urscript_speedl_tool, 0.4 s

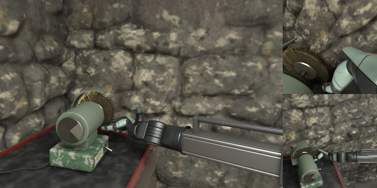R -113 299 774, -95 26 16, 16 0 99, 21, tips 15 22 124, 15 72 126, 6 43 73, -10 40 65. Camera 1344, 2 21 98, 100 -7 0

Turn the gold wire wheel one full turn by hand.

speedl(in_tool([0.029, -0.019, -0.195, 0.00, -0.22, -0.01]), a=5)
rq_move(161)
set_thumb([-0.001, -0.028, 0.000])
set_index([0.000, 0.028, 0.000])
set_middle([0.000, 0.000, 0.000])
set_ring([0.000, 0.000, 0.000])
